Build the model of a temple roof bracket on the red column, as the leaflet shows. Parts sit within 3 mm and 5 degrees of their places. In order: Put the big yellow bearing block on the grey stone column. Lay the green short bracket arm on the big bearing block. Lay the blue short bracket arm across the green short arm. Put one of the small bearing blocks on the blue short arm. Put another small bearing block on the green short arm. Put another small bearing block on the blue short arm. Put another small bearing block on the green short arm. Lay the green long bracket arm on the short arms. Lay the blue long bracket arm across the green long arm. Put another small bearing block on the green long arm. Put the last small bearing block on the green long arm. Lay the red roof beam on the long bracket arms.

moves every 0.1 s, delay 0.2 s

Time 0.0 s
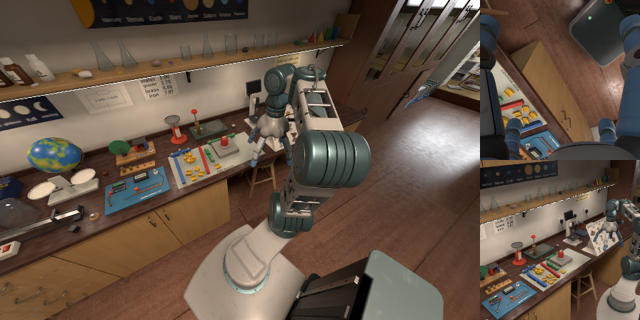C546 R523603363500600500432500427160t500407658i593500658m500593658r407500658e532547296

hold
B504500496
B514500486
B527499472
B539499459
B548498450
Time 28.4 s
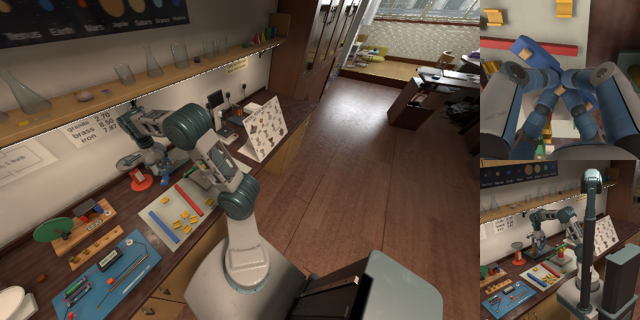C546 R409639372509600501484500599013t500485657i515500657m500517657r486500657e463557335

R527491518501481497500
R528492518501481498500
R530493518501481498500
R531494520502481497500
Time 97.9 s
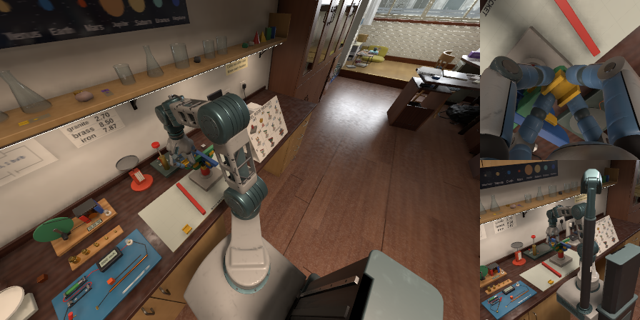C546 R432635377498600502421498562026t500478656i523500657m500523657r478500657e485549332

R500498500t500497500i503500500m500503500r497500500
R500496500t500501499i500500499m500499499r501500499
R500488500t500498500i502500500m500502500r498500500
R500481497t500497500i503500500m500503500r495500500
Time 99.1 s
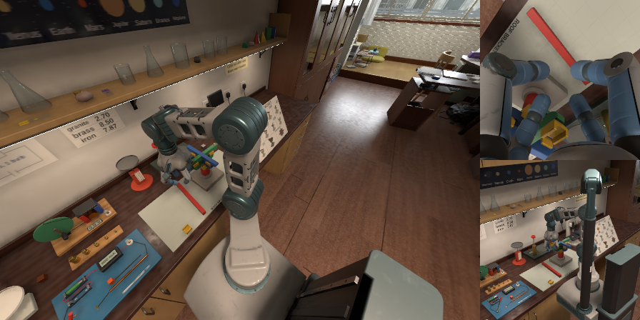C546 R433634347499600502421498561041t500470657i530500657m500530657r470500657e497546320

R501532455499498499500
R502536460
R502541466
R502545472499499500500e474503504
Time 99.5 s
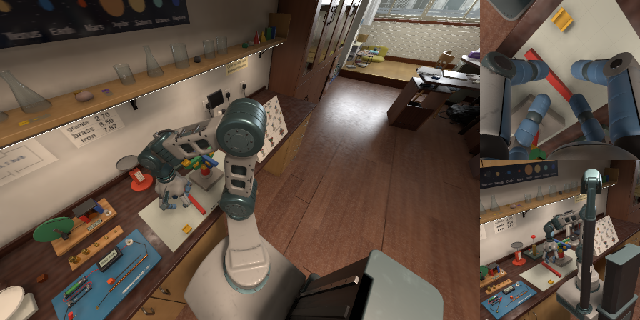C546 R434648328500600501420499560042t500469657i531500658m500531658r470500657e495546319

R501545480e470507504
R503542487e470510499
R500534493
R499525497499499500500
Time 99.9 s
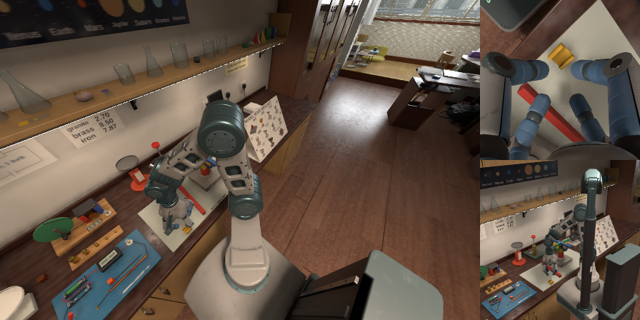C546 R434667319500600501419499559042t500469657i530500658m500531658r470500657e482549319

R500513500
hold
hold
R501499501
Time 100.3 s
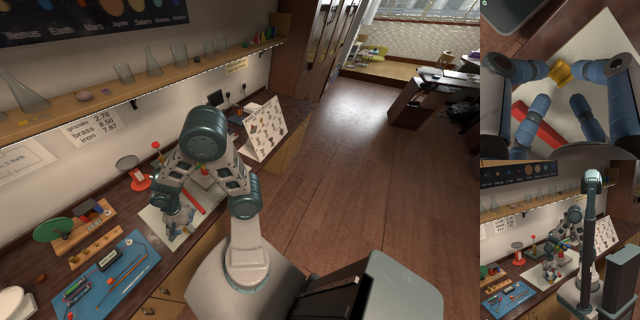C546 R434674318500600500419500558042t500469657i530500658m500531658r470500657e476550319

R501501501
R500509500
R500517500
R500520500500501500500
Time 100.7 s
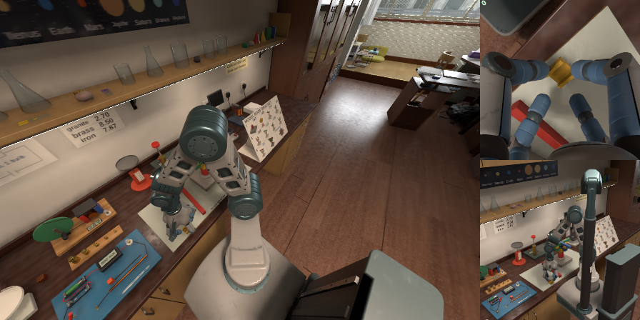C546 R434675318500600500419500558042t500469657i530500658m500531658r470500657e475551319

R500518500t500504501i495500500m500494500r504500501
R500513500
R500508500t500505500i494500500m500494500r505500500
Rt500506500i494500500m500494500r506500500
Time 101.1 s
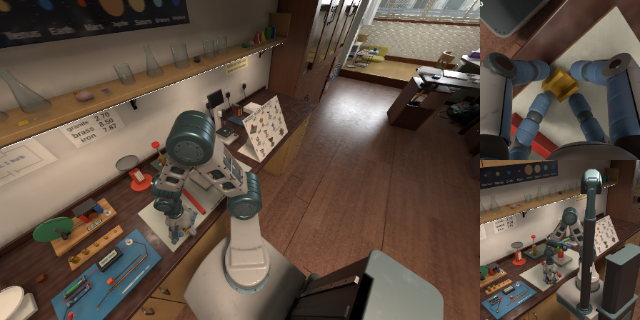C546 R434683318500600500419500559035t500472658i527500658m500527658r472500658e468554319

Rt500506500i494500500m500494500r506500500
Rt500501500i499500500m500499500r503500500
Rt500510494i484500492m500484492r516500492
R500499500t500520488i470500482m500469481r530500482
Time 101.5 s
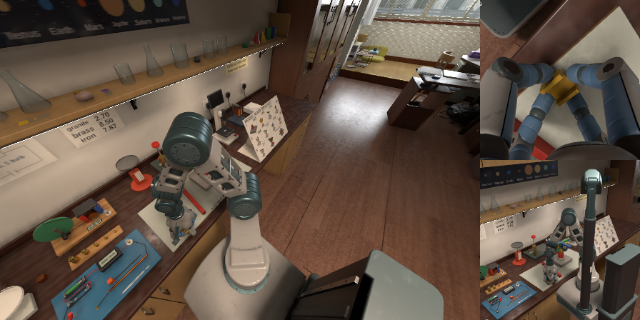C546 R434684318500600500419500559029t500476659i524500659m500524659r476500659e467554319

R500490500t500527483i460500472m500460471r539500472
R500479501t500526485m500461472r538500473e524493502
R501468504i462500474m500461473r538500474e538493501
R502460509
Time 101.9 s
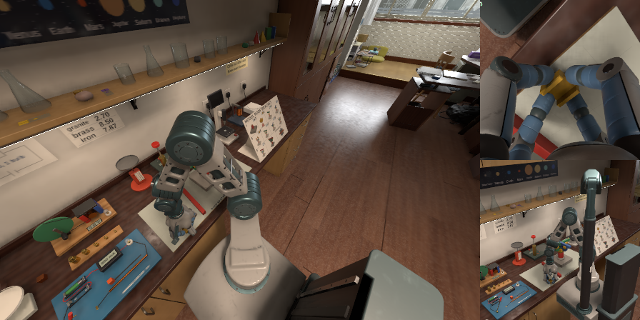C546 R434679318500600500419500559025t500478656i522500657m500522657r478500657e472552319

R505455515
R505455522500501500500
R507457528
R509460533
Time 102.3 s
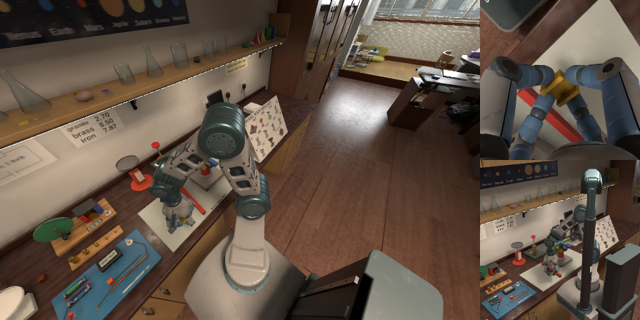C546 R436661325499600500420499559025t500478656i522500657m500522657r478500657e491548320

R509465537
R510468540500501499500
R511471543
R512474545
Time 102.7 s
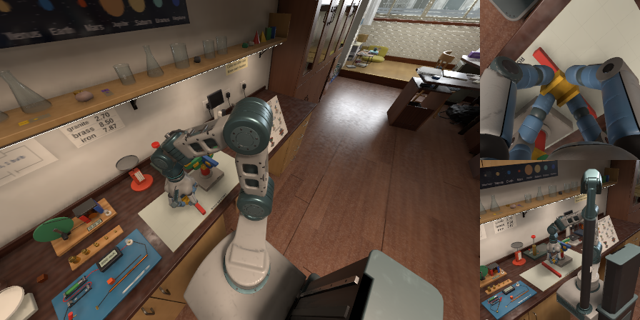C546 R440645340499600500420499560025t500478656i522500657m500522657r478500657e502547321

R512477546
R512479547501501499500
R512481548
R513483549
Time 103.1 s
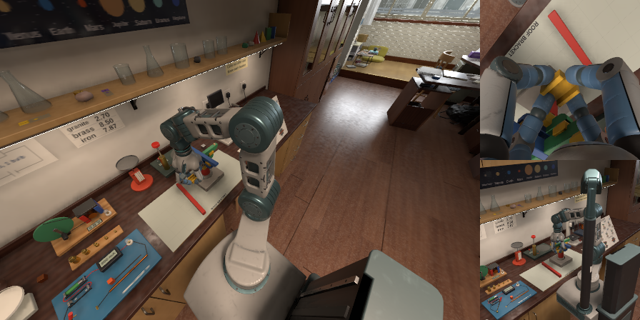C546 R445634359500600500421500561025t500478656i522500657m500522657r478500657e504547323

R513486549501501500500
R513488549
R513490550
R513492551501501500500t500524486i462500473
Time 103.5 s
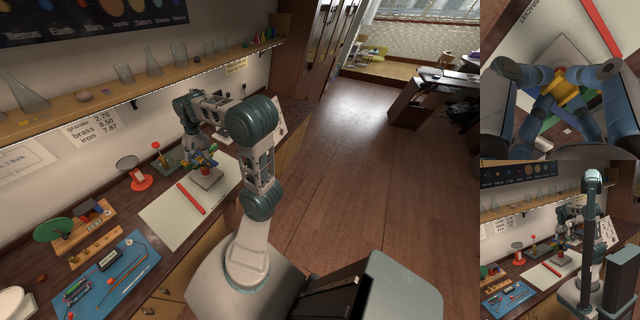C546 R451627381500600500421500561025t500478656i522500657m500522657r478500657e501548330

R513496551
R513499550
R511503546
R510509539
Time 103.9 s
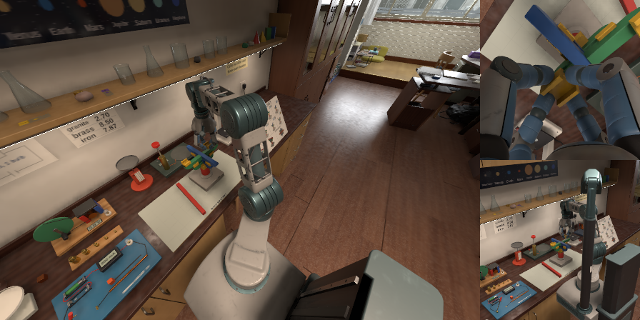C546 R458625403500600500422500562025t500478656i522500657m500522657r478500657e496553342

R506515524501501500500
R502517511e499508509
R499511503e500505503
R499504500e500501500
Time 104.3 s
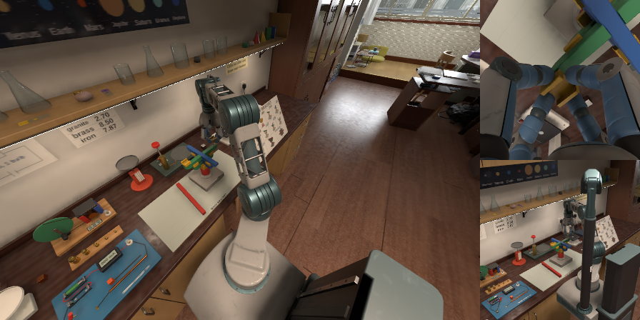C546 R461630414500600500422500563025t500478656i522500657m500522657r478500657e494557350

Re500499499
hold
hold
R500502499
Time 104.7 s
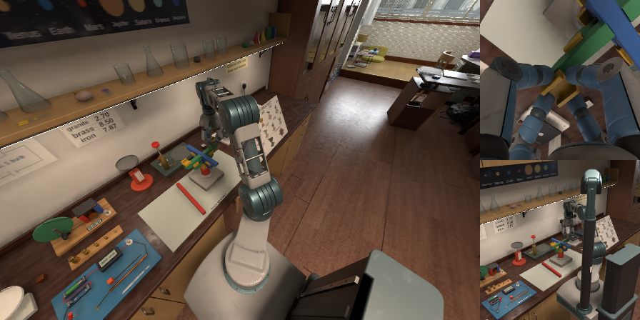C546 R461631414500600501422499563025t500478656i522500657m500522657r478500657e494557350

R500504499501500501500
R500504499
R500504500
R500504500
R500504500
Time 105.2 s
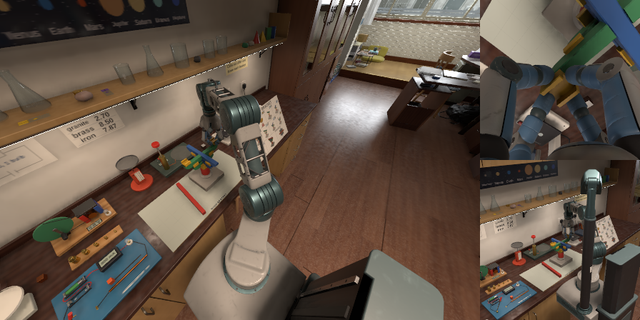C546 R461633414499600502422498563025t500478656i522500657m500522657r478500657e495557350

R500504500
R500504500
hold
R499502499t500524487m501461472r538501473
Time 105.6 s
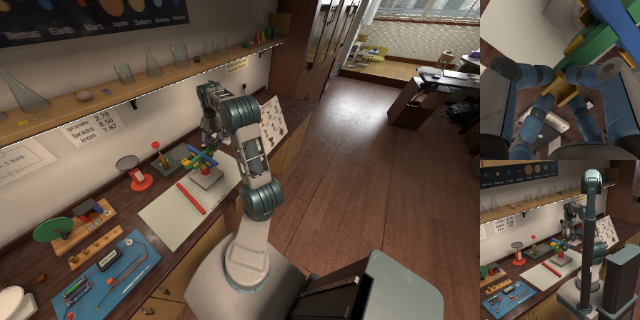C546 R461634414499600502422498563025t500478656i522500657m500522657r478500657e495557350

hold
hold
R499500500t500512495i479500489m500478489r521500489
R500499500t500500499i499500500m500500501r500500501
Rt500498500i502500500m500502500r498500500
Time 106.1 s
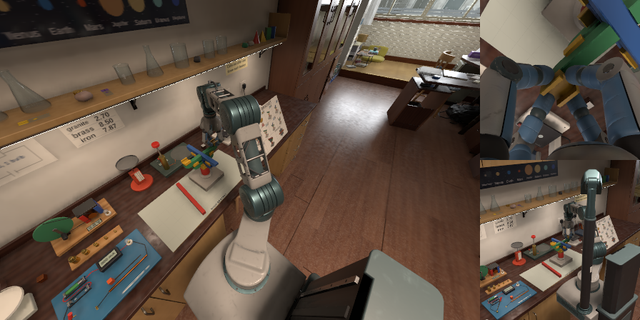C546 R461634414499600502422498563025t500477657i522500657m500522657r477500657e495557350

Rt500496500i504500500m500504500r496500500
R500498500t500496500i504500499m500504499r496500499
R501496500t500501499i499500499m500499499r501500499
R501489500t500493500i508500500m500509500r492500500
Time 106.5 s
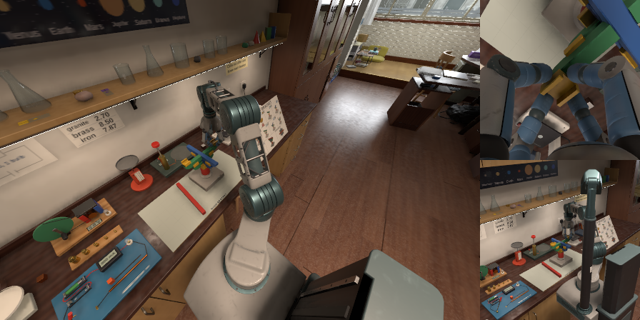C546 R461634414499600502422498563034t500473657i526500657m500526658r473500658e495557350

R500480499t500493501i508500500
R496474490500502500500
R493473480500505500500t500497501i504500500
R489481466500508500500
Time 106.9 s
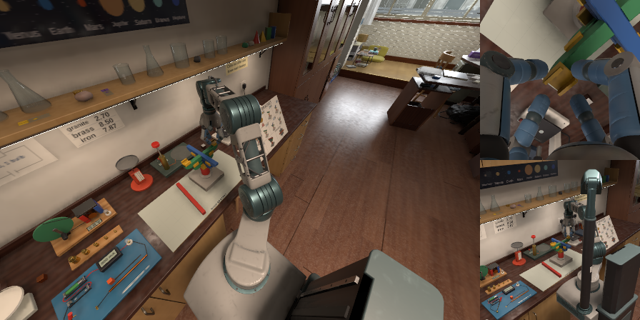C546 R460627413499600502423498564048t500467657i533500657m500534658r467500658e495556348

R486491456500509500500
R484498452499511499500
R484502451499512499500
R483506452499513500500e509493477
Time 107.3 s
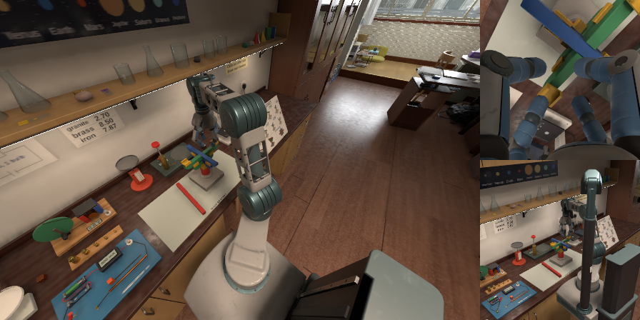C546 R455621396499600503432498574050t500465658i535500657m500535658r466500658e497550336

R484509451499513500500e509495481
R485511452498514500500
R483514453498514500500
R483518455499514500500
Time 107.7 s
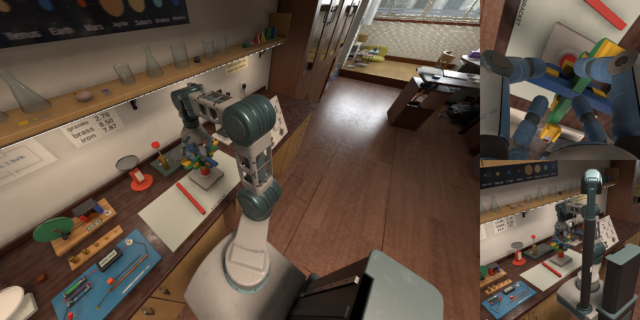C546 R448625375500600502448498586050t500465658i535500657m500535658r466500658e501547326

R484522456499514500500
R485526459499514501500
R486530463499514501500
R488537469499514500500
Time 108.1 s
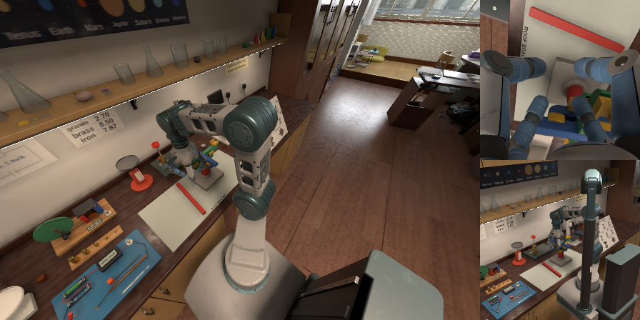C546 R441635356500600502468498595050t500465658i535500657m500535658r465500658e501547322

R490543477499513500500
R493547490499512501500
R497547502499511501500
R501544512499509501500
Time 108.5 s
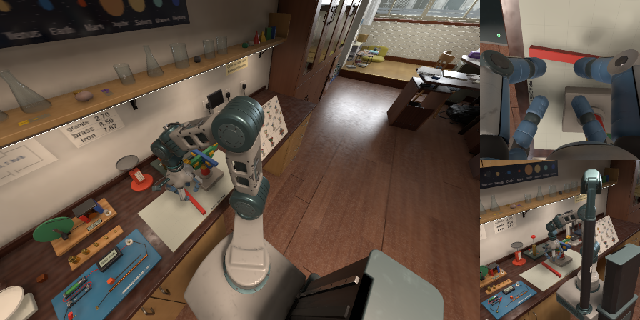C546 R436653346501600501487499599050t500465658i535500657m500535658r465500658e492547324

R502538516500507501500
R503530514500505501500e485511514
R502522509
R501511505
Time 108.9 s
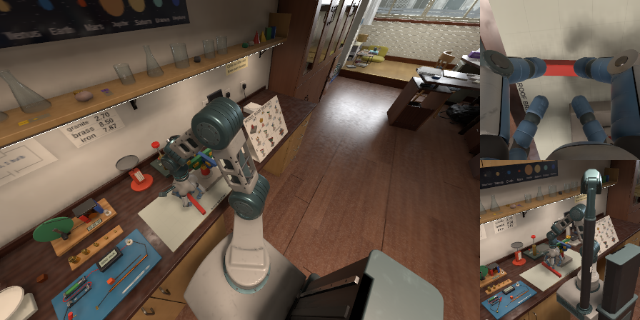C546 R437669351501600500499500600050t500465658i535500657m500535658r465500658e481551330

hold
R500500500
hold
R500501500
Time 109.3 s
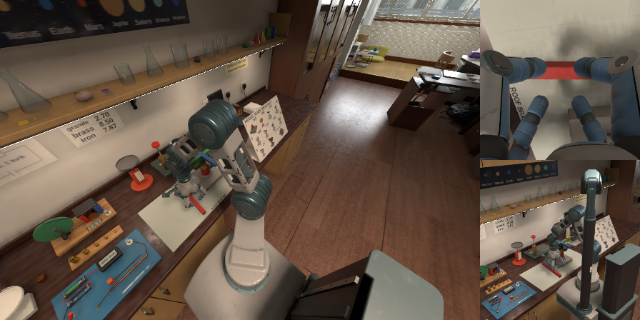C546 R437672352500600500499500600050t500465658i535500657m500535658r465500658e480553331

R500508500
R501517500500501500500
R501520500
R500519500t500506500i496500501m500494500r505500500
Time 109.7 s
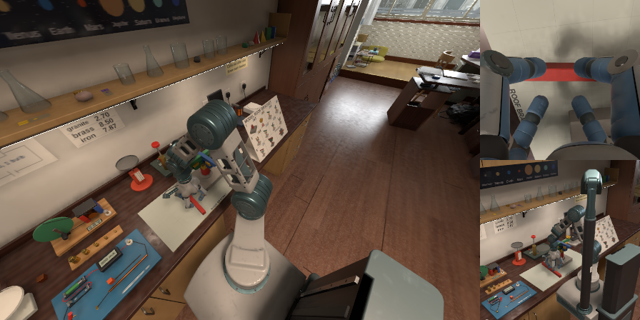C546 R437676352500600500499500600050t500465658i535500657m500535658r465500658e477554333

R500513500
R500507500t500506500i495500500m500494500r505500500
R500503500t500506500i494500500m500494500r506500500
R500501500t500506500i494500500m500494500r505500500
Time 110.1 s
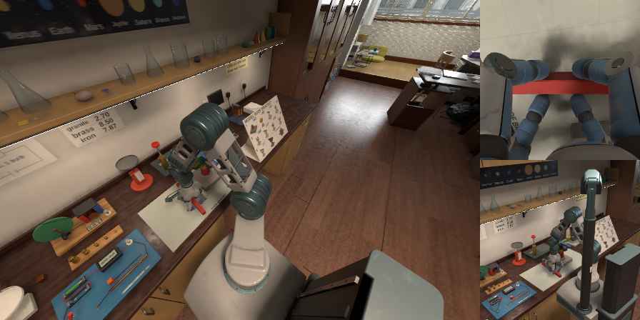C546 R437682352500600500500500600039t500471658i531500658m500529658r470500658e473557334

Rt500506500i494500500m500494500r506500500
Rt500500499i494500500m500499500r501500500
Rt500503499i498500499m500497499r502500499
Rt500513494i484500492m500481491r517500492
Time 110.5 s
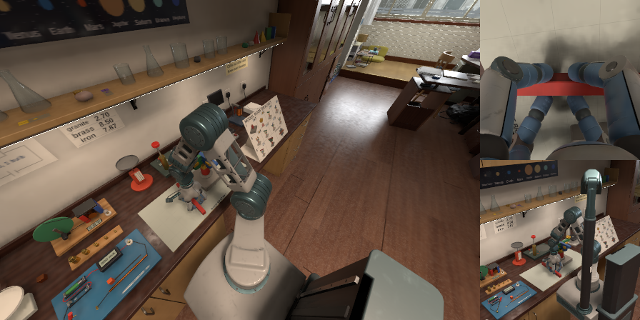C546 R437682352500600500500500600032t500475658i525500658m500526659r473500658e473557335

R500499499t500522489i470500482m500467481r532500482
R500491497500498500500t500528484i461500474m500459472r541500473
R499480494500495500500t500526485i463500475r539500474
R498470489500491500500i464500476
R497463485500487500500
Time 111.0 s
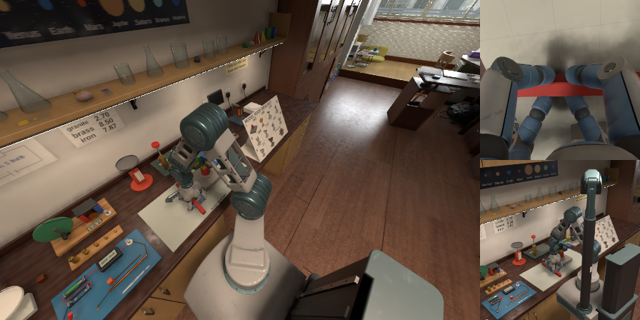C546 R437680351500600500498500600025t500479656i522500656m500523657r476500657e476555332

R498459486500484499500
R499458490500482499500
R500459496500481500500
R502461501500481500500
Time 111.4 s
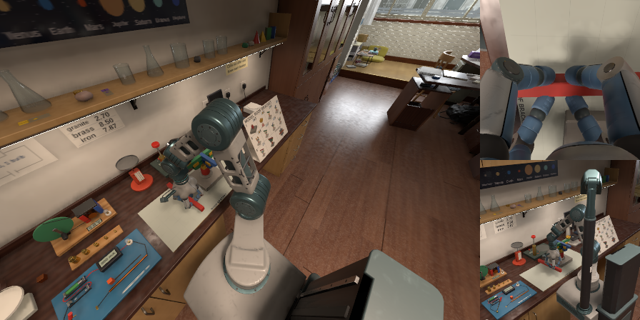C546 R436663345500600500478500597025t500479656i522500656m500523657r477500657e487549326

R503463507500481499500
R503466512500481499500
R504469516499481499500
R506471519500482499500
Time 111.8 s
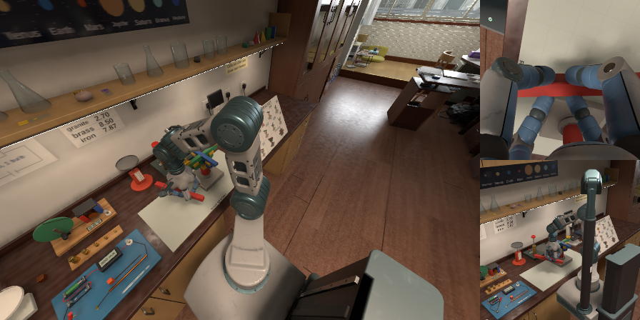C546 R437647347500600501451499587025t500479656i522500656m500523657r477500657e497547323

R507474522500482500500
R507477524500482500500
R507480526500481499500
R507482527501482499500
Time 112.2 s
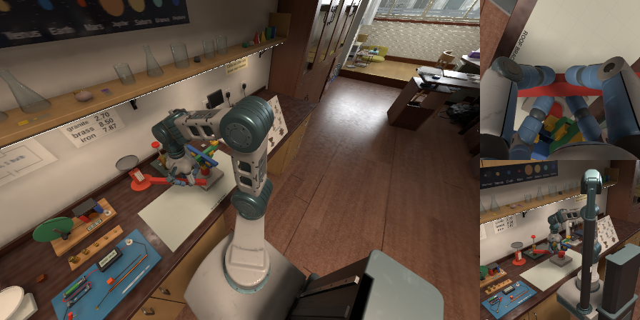C546 R440635355500600500429500570025t500479656i522500656m500523657r477500657e500547323

R507483529501482500500
R508484530500482500500
R508486531500482500500
R508488532501481500500t500524486m499460472r538501474
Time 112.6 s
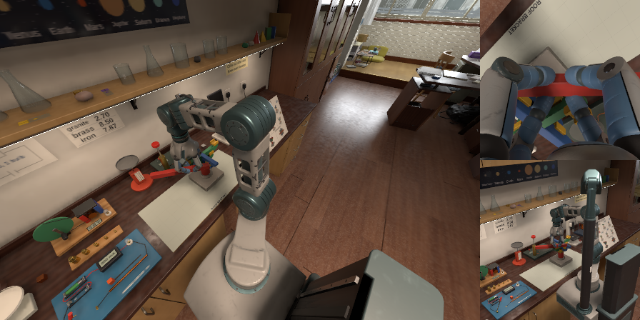C546 R443627367500600500412500548025t500479656i522500656m500523657r477500657e499547326

R509489534501481500500i465501477m499460472r538501474
R510491537501482500500i465501477m499460472r538501474
R510493540501482500500i465501477m499460472r538501474
R511495541501482500500i465501477m499460472r538501474
